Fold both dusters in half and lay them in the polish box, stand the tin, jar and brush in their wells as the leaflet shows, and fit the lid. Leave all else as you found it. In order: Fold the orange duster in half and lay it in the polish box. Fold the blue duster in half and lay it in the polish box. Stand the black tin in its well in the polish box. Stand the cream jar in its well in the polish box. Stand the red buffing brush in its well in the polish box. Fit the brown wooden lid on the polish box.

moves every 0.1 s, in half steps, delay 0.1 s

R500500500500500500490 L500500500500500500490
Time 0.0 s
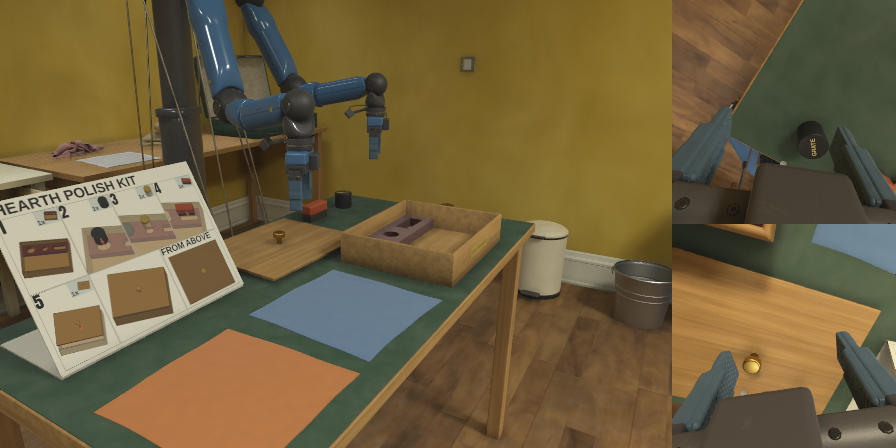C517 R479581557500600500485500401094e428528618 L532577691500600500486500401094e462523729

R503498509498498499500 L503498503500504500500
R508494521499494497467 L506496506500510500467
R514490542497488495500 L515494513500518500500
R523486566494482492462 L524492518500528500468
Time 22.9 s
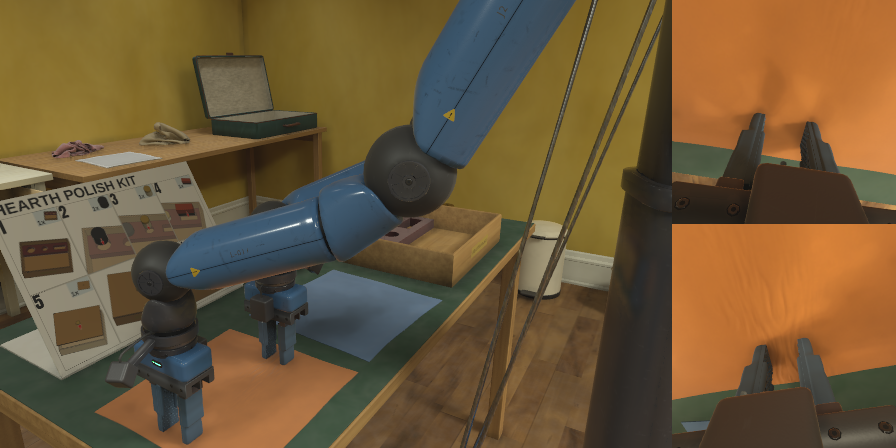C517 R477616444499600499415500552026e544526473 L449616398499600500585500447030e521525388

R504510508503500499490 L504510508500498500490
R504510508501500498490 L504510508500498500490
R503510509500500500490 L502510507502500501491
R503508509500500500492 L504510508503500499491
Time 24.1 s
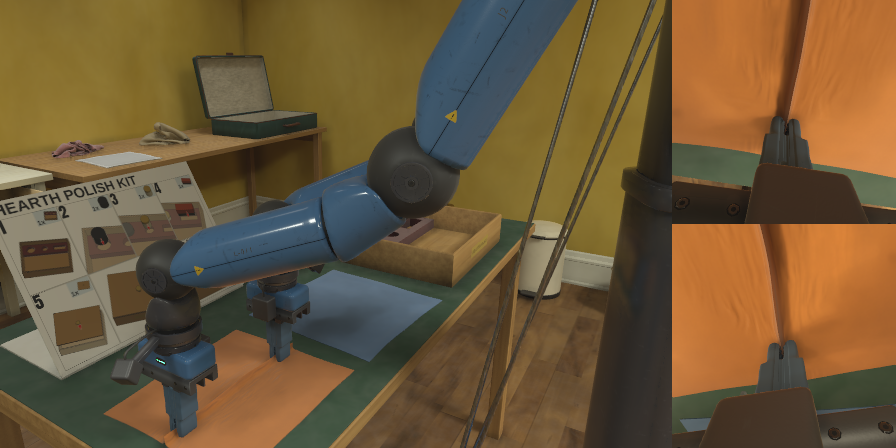C517 R478616445500600500414500552002e545526474 L450616399499600500585501448002e522525389

R499450502504500508500 L501450503506500506500
R502426501507500511500 L503424499506500508500
R504406499508502513500 L503406497506500513500
R503394499510500514500 L501394498510500514500
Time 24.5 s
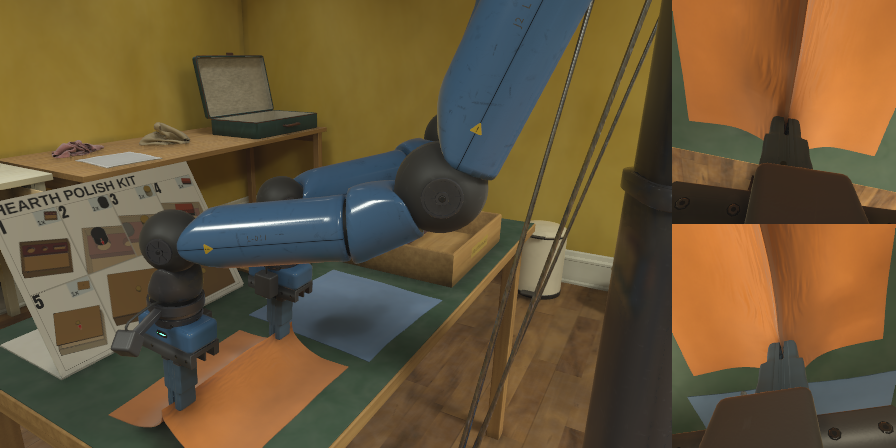C517 R478604446493600504415492552002e552529476 L450604400493600504585508448002e530529387

R501390498510500514500 L501390498510500514500
R498392499510500514500 L498392499510500514500
R501398504510500514500 L501398504508498513500
R507404511508500513500 L510404509507498511500
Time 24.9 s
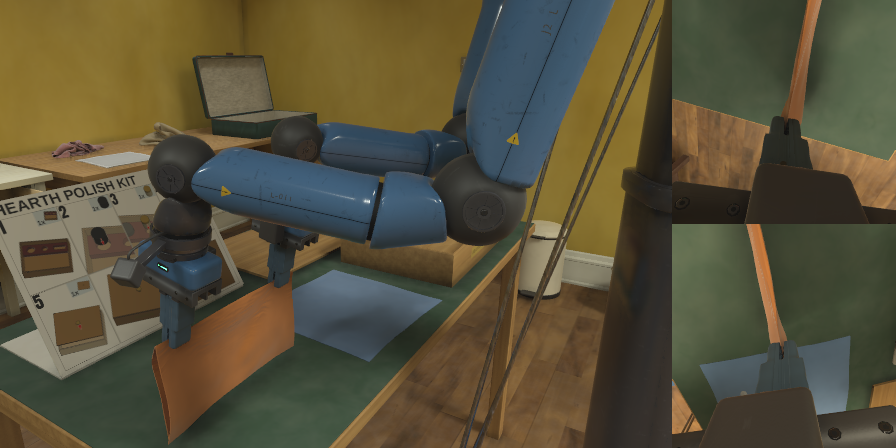C517 R478580445482598511416479551002e558531477 L450580400482598512583521449002e539532385

R519424527507496511500 L526422523507496511500
R532446544506492508500 L544446539506492508500
R545468563503490503500 L560470555503490503500
R553486578502488501500 L573486567500488500500
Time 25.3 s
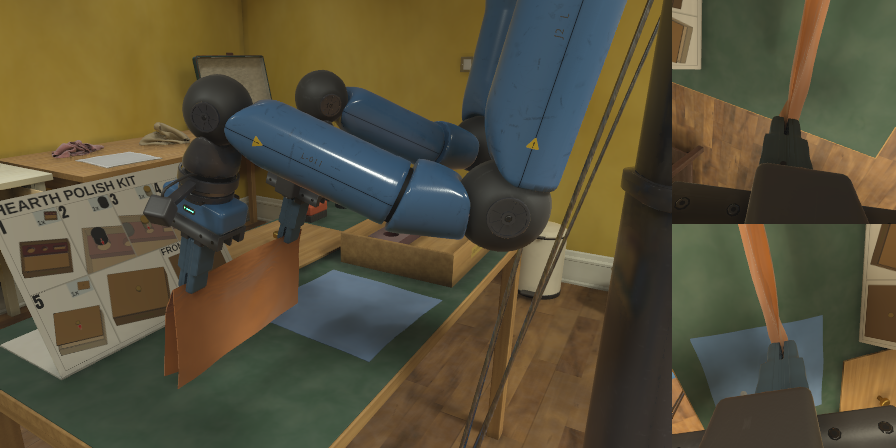C517 R483565452474596514416471546002e564533480 L457565406475596515584529454002e546533385

R556498583502486501500 L578494573500486500500
R556500583502486501500 L579498574502486501500
R553500584500486500500 L579500574502486501500
R552500586500486500500 L577500575501486498500
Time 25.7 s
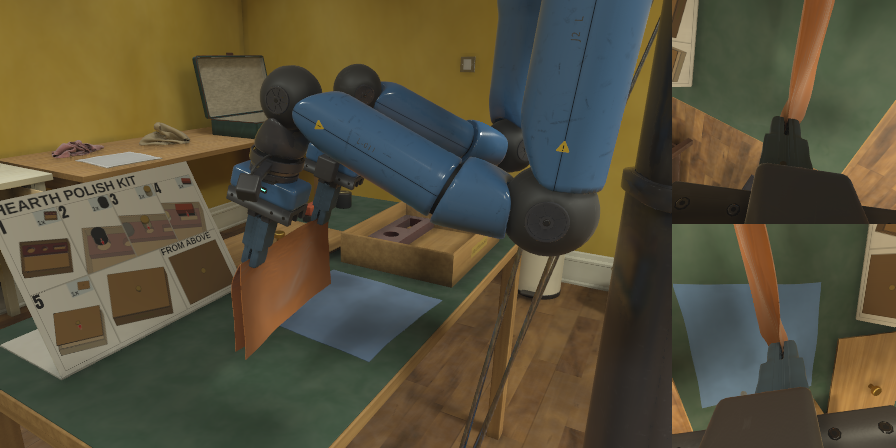C517 R495564471473596511412471537002e580535489 L475564422473595512588530463002e558534384

R548500587502486501500 L572500577501486498500
R545500590502486501500 L571500581501484498500
R542500591502484501500 L569500585501484498500
R540500591503484499500 L565498586502486501500
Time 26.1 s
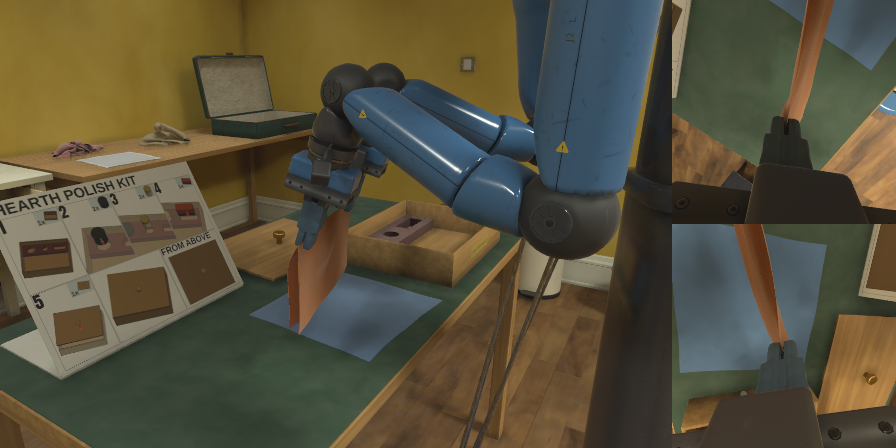C517 R506564491471595508408470527002e597533490 L492563440472596508592529474002e562535382

R535500580503488499500 L558500575502488501500
R529500566502490501500 L549500564501488498500
R520500548502492501500 L535500547501492498500
R513500531501494498500 L523500528501496498500
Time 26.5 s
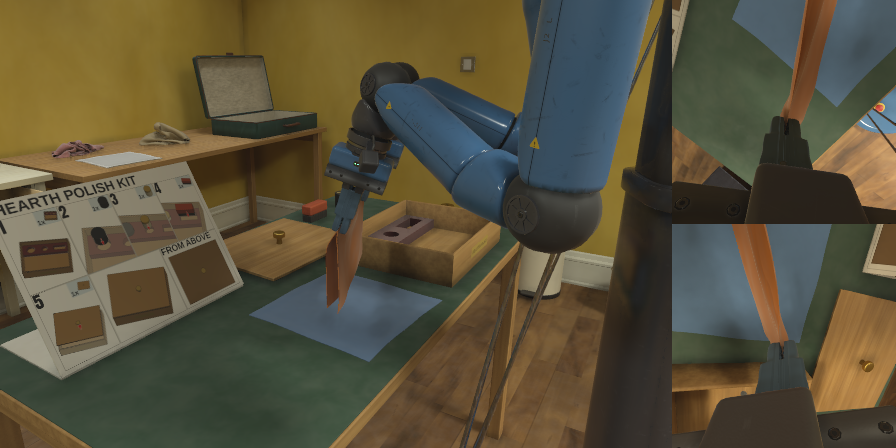C517 R514564507471595506406470518002e604531482 L504563455471596506594530483002e559534386

R506500514 L510500514
hold
L500500500
L500498500500498500500
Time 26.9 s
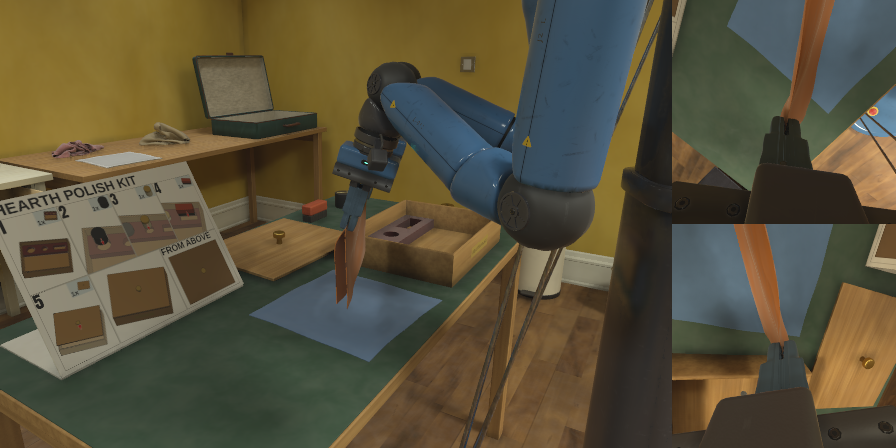C517 R515564510471596505406471516002e603531480 L506563458472596506594529484002e559534388

hold
L500500500
hold
B499497497
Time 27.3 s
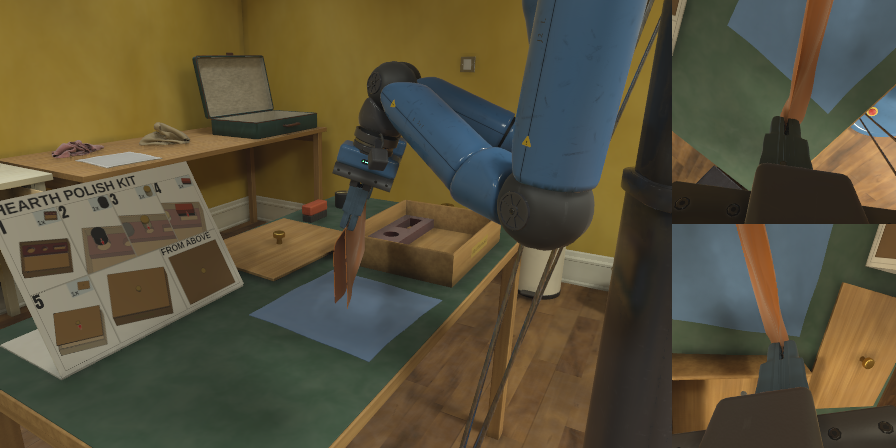C517 R515564510471596505406471516002e603531480 L506563458471596506594529485002e559534389

B498490492
B496483485
B495476478
B493469472
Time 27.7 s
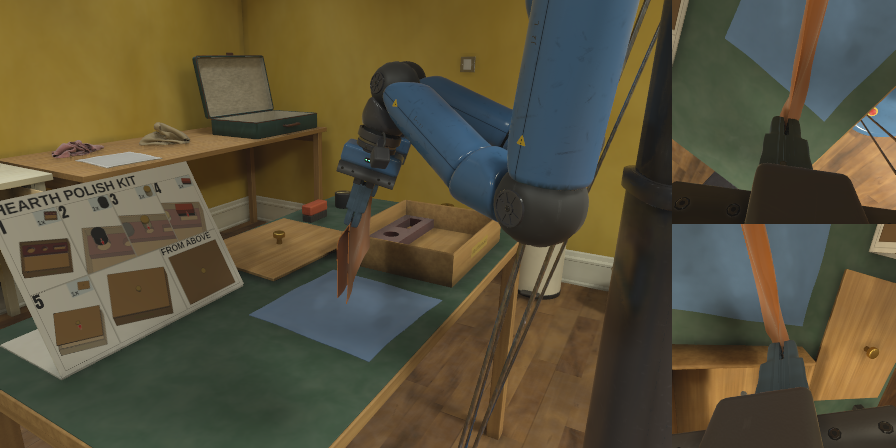C517 R519564516472596507406471519002e606531483 L509563465472596507594529482002e559534393

B492463467
B491459463
B490456460
B489455458
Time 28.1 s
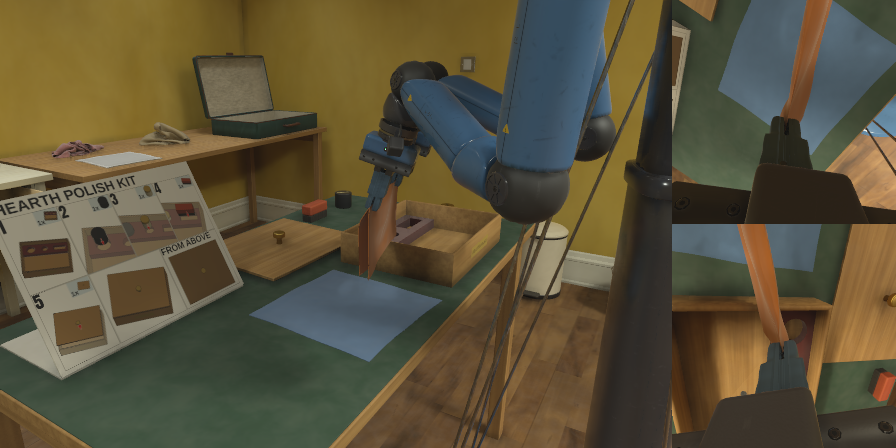C517 R536564541472596509409471529002e617531497 L520563490473596510591529472002e562534411

B489454457
B490455458
B490456460
B490459462
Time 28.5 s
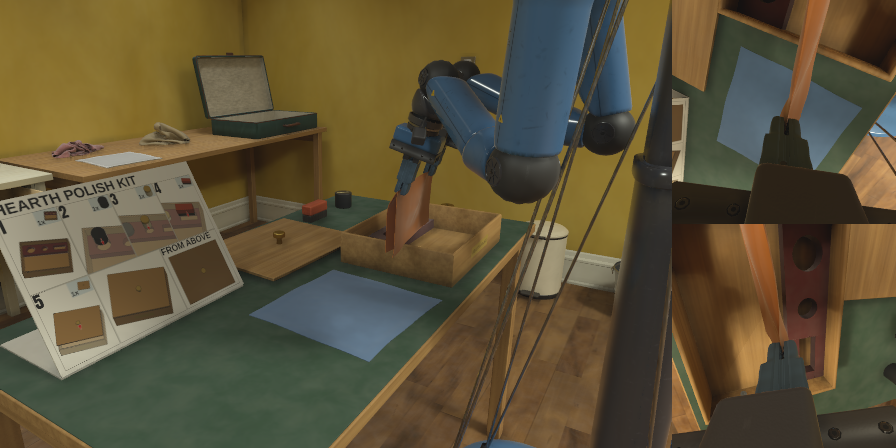C517 R559564566474596513413471541002e634531512 L537563518474596513587529460002e568534435

R501498498 B492463466
B493469471
B495475476
B496482482
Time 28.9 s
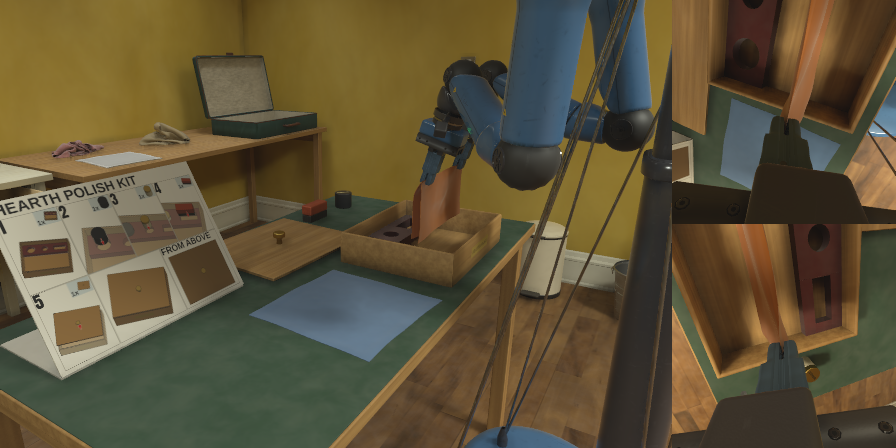C517 R580564584475596515418471549002e649531522 L552563538475596515582529451002e575534453

B498489490
hold
hold
hold
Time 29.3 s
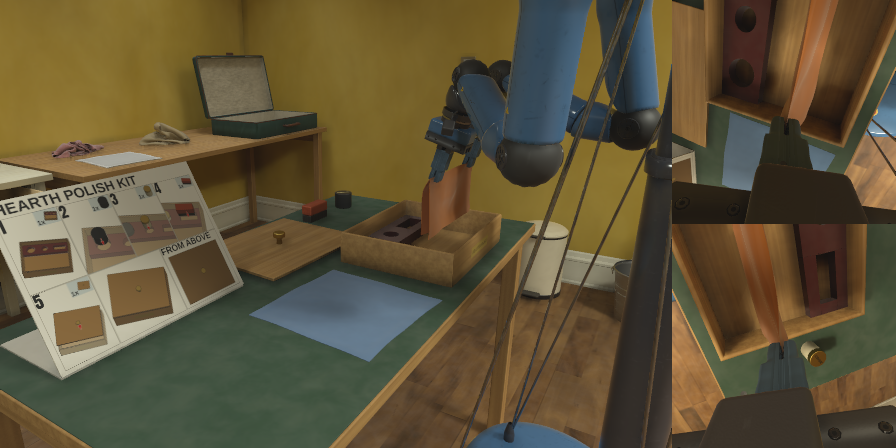C517 R585564588475596516419471551002e655531525 L557563543476596516581529449002e578534459

hold
hold
hold
hold
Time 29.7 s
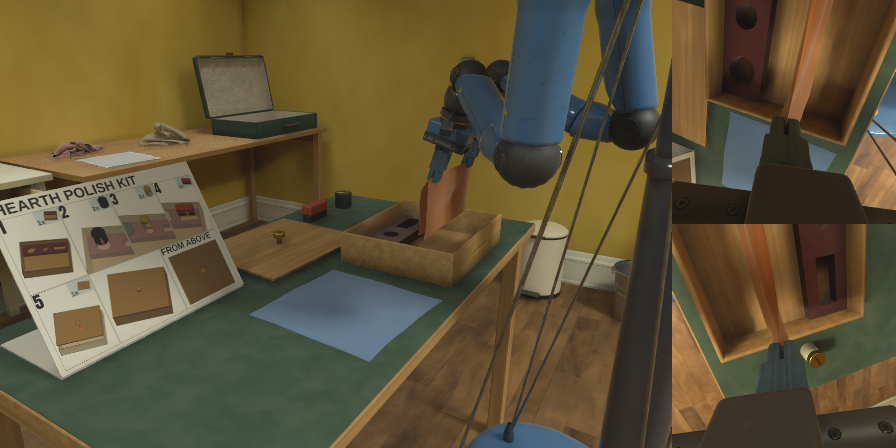C517 R585564587476596516419471551002e654531525 L556563542476596516581529449002e578534458

hold
hold
hold
hold
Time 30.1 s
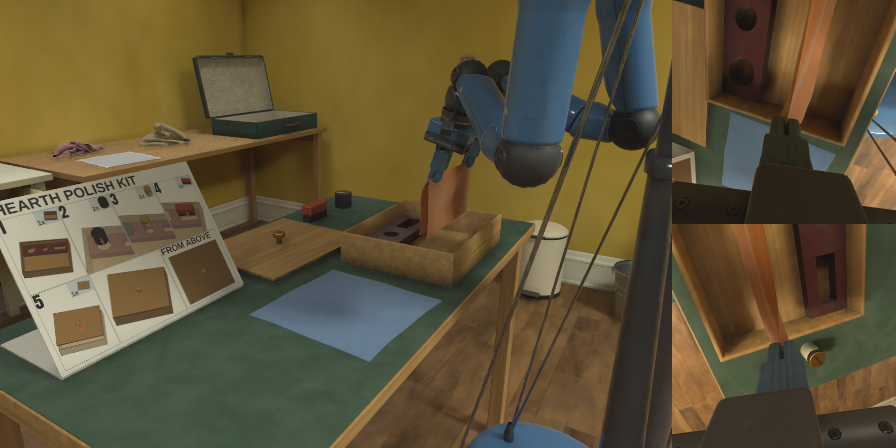C517 R585564587476596516419471551002e655531525 L556563543476596516581529449002e578534458

hold
hold
hold
hold
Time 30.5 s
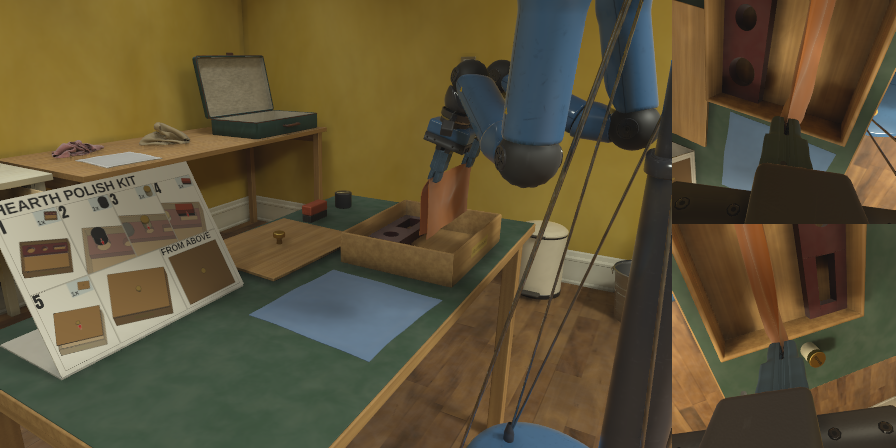C517 R585564587476596516419471551002e655531525 L556563543476596516581529449002e578534458

R506506494497500497500 L506506494497500497500
R514516488494500492500 L515516486494500492500
R524528478490500484500 L526528479490500484500
R532538470488500479500 L534540471488500479500
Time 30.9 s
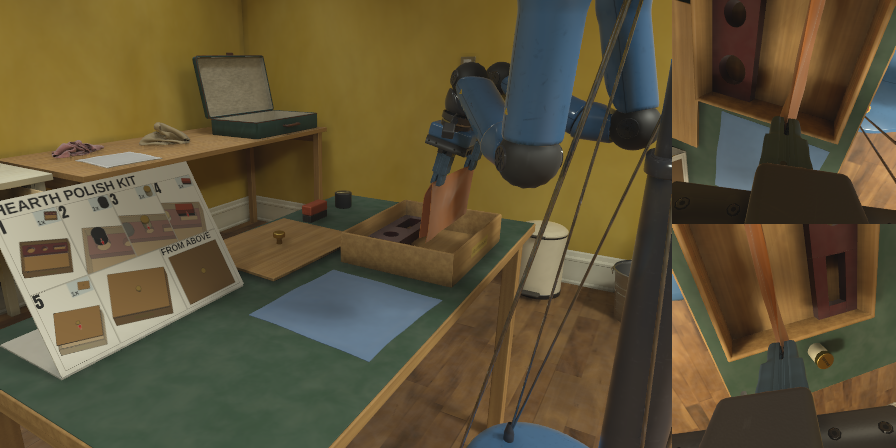C517 R587566585480597513418476552002e655531525 L558566541480597513582524449002e578534458

R538548468486500477500 L538550468486500479500
R535554469484500476500 L535558469484502478500
R518558483487500481500 L519560479486502479500
R499558497490500484500 L500558494491500482500
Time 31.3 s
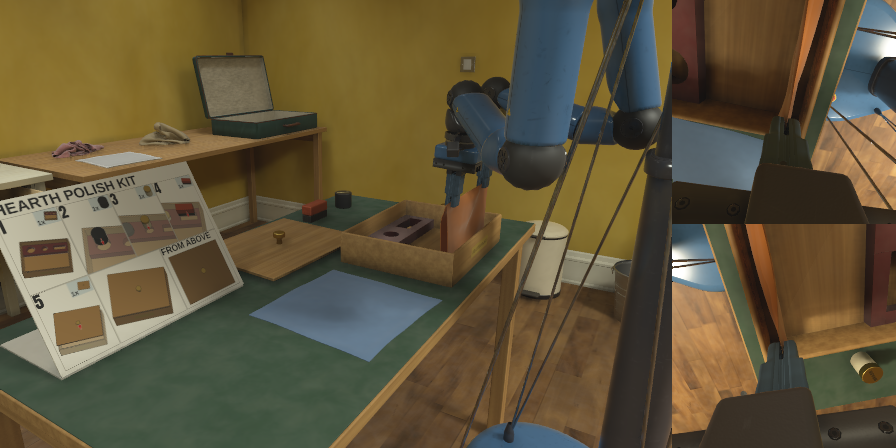C517 R594578579497600502416496553002e656531525 L566578534496600502584504446002e578534455

R477556512492500487500 L477556512492500487500
R459556525491500489500 L460556525493500489500
R450554532491500489500 L450554532493500489500
R447550534494500487500 L447550534494500487500
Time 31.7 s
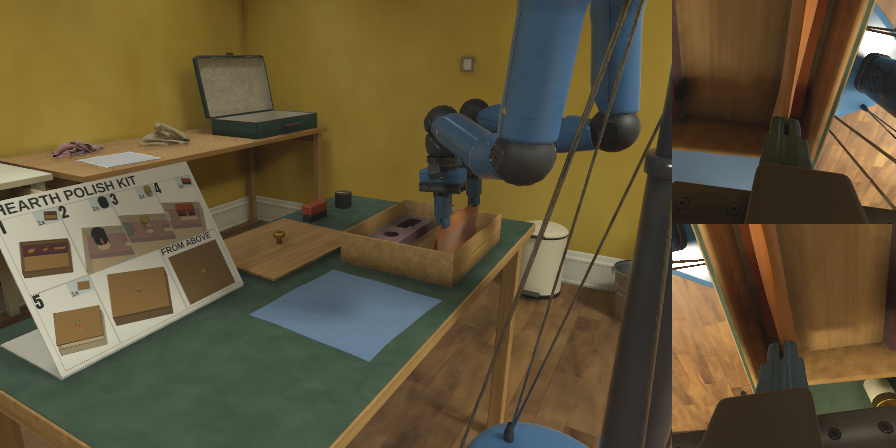C517 R588591582507600495416508553002e648533533 L560591537507600496584492447002e576534461

R450548530494500487500 L450548532494500487500
R453546529494500487500 L453546529493500489500
R458544527493500489500 L458544527493500489500
R461540523493500489500 L461542523493500489500
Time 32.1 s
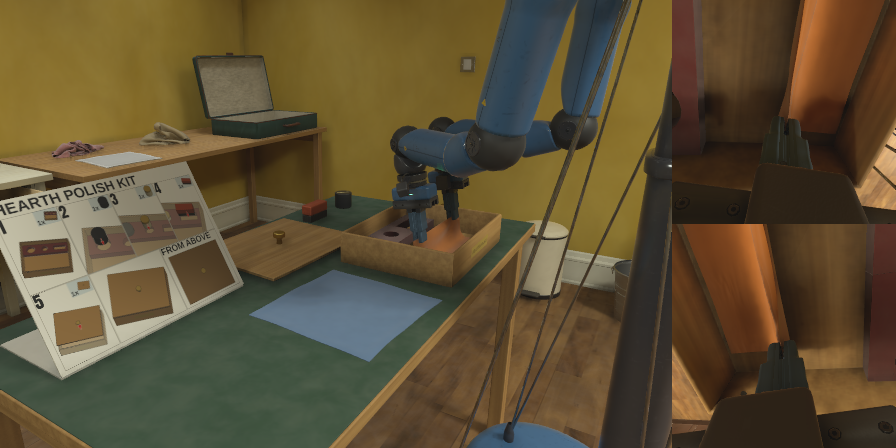C517 R577602589517598490417520552002e632534545 L549602544517598490583480448002e569531475

R466536521493500489500 L466536521493500489500
R471530518494500492500 L471530518494500492500
R479522512495500494500 L479522512495500494500
R489512507 L487512506
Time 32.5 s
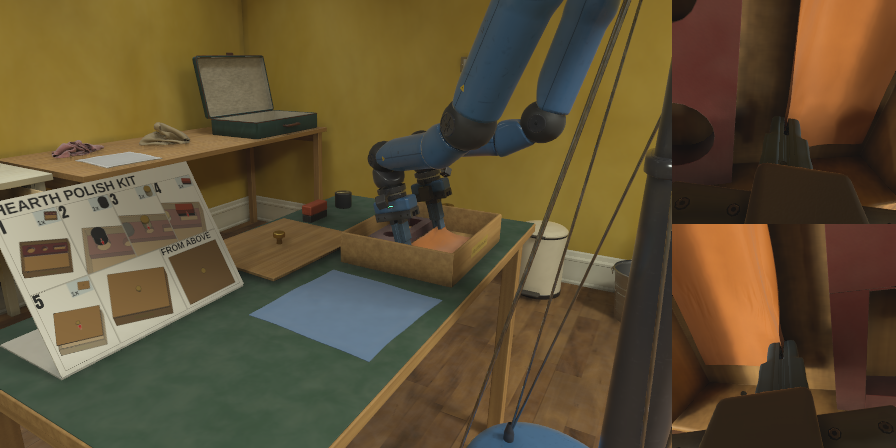C517 R570609593524596484419529551002e619532556 L542609549524596484581472449002e561524489

R495504503501500498500 L495504503501500498500
R500500500
R503500499500500500500
L501500498
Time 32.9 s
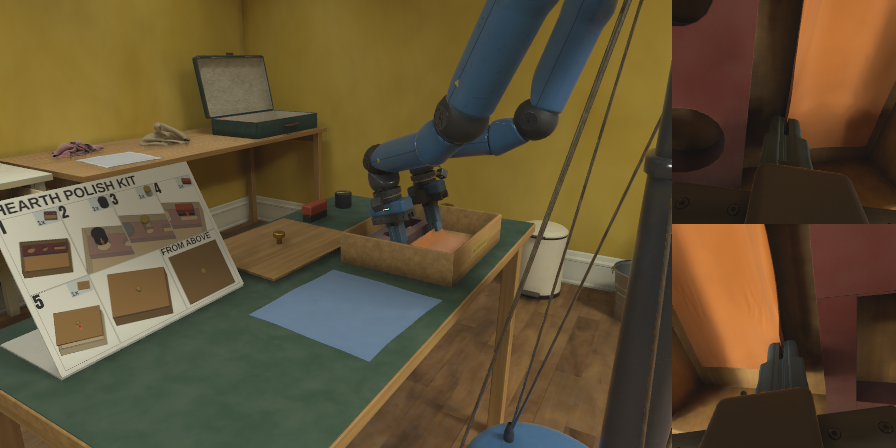C517 R569611594525595484419530551002e615531558 L541611549525596484581470449002e558522493

hold
L500500500
R500498500500500500522 L500500500500500500522
hold
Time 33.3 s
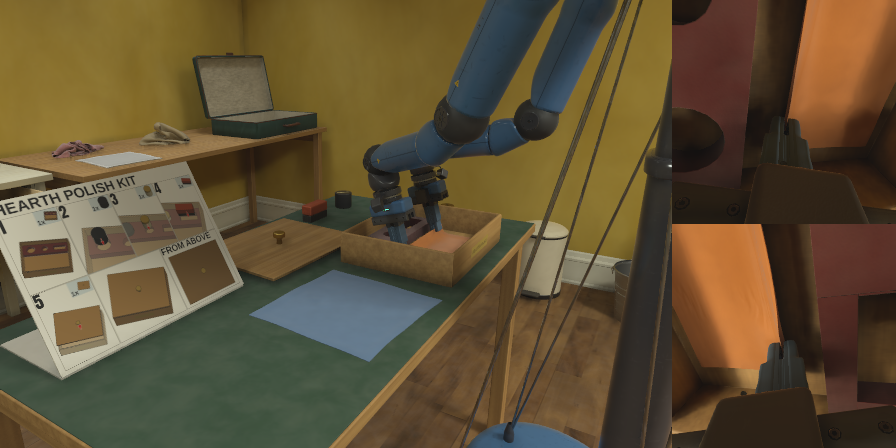C517 R569611594525595484419530551002e616531558 L541611549525596484581470449002e558522493

hold
hold
hold
hold
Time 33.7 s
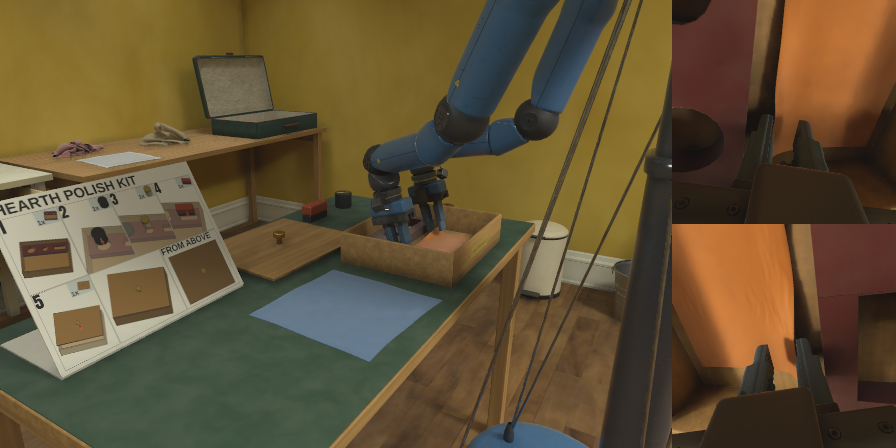C517 R569611594525595484419530551024e616531558 L541611549525596484581470449024e558522493

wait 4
R498500499
L501498498
hold
R501500498
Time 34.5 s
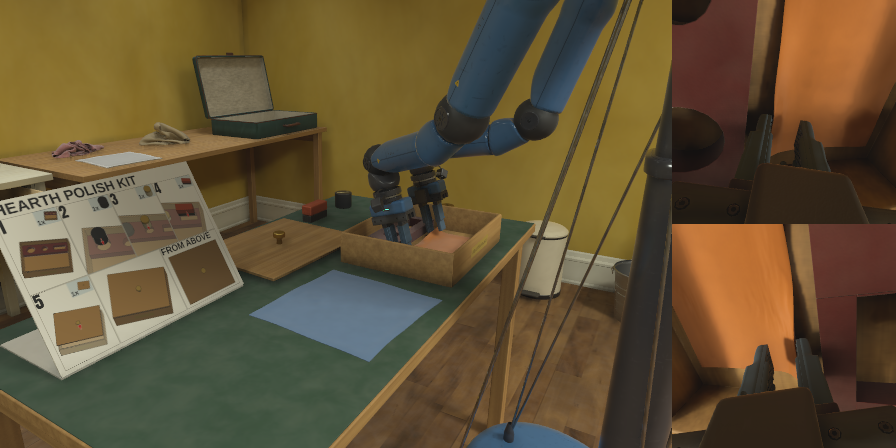C517 R569611594525595484419530551024e615531558 L541611549525596484581470449024e558522493

hold
hold
hold
R500484500 L500486500
R500468500 L498470499
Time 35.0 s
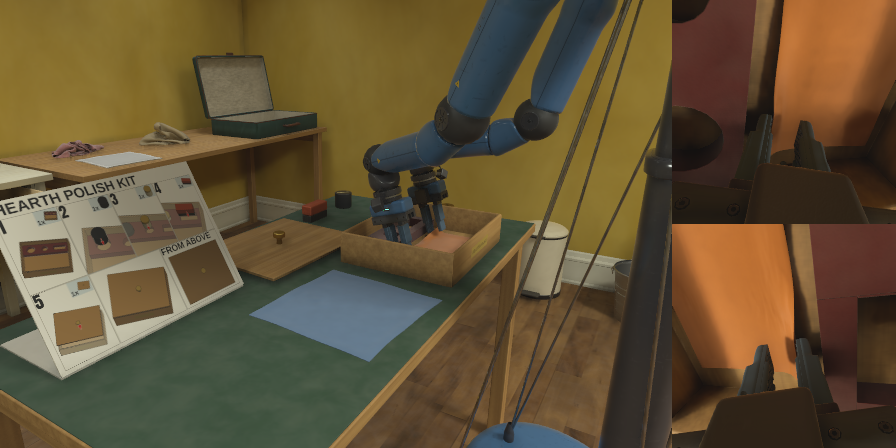C517 R569610594525595484419530551024e616531558 L541610549525595484581470449024e558522492

R497448495 L497452495
R494432486500500500503 L494438487499500502503
R483430467501500503500 L484436472501500503500
R472436449503502505507 L474442456501500503507
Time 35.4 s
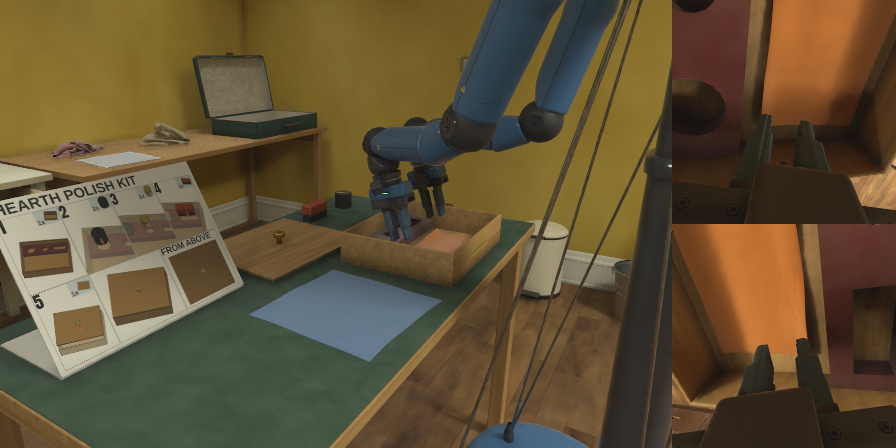C517 R568598592524596484419529551024e618532556 L539599547524596485581472449024e560525488

R459452426505502506500 L464458436503502505500
R448468408505502506503 L451472422504502508509
R444478400504502508500 L444486411504502508500
R442484398503502509500 L440498403506502508500
